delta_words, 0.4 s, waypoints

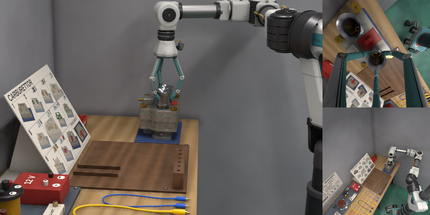R 21 496 1837, -1 100 1, 32 1 -95, 38, tips 0 -24 198, 20 13 199, -25 15 199. Base. Camera 644, 1 28 96, 100 -2 0

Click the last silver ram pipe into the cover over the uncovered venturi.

R down 7 near 1 tipaway 0 close 15t499529490i460478480m544473478 B500500500
